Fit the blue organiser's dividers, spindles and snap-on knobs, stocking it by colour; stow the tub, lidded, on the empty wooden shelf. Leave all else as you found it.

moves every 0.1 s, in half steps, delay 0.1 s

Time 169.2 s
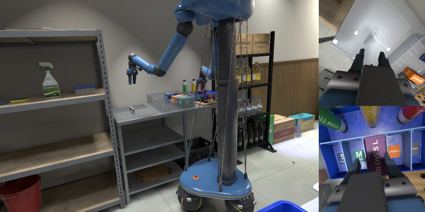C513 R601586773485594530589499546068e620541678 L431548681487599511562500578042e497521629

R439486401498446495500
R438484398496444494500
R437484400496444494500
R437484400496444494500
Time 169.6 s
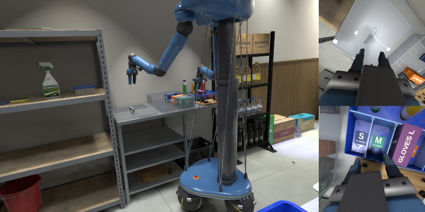C513 R588583751480596521564496577065e622542665 L431548681487599511562500578042e497521629

R438486398495444496500
R438488398495446496500
R438490398496446494500
R439492396496444494500
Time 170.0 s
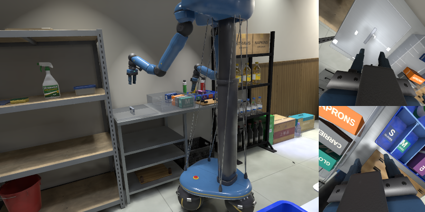C513 R575580729478597510527496596065e627541656 L431548681487599511562500578042e497521629

R439496396495444496500
R438502398495444496500
R438510398496446494500
R441514401495450496500
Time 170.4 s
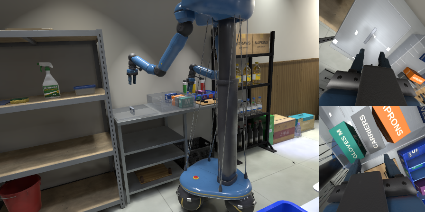C513 R562580706481598500485498599065e633541656 L431548681487599511562500578042e497521629

R450518416496466498500
R462518437496482498500
R478512466498492499500
R491504490
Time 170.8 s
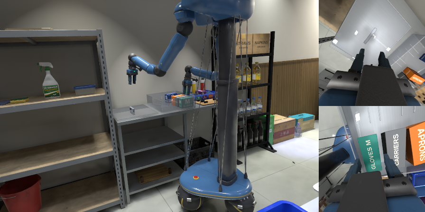C513 R552583690484599494463500593065e633541661 L431548681487599511562500578042e497521629

hold
hold
R500516500
R500532500
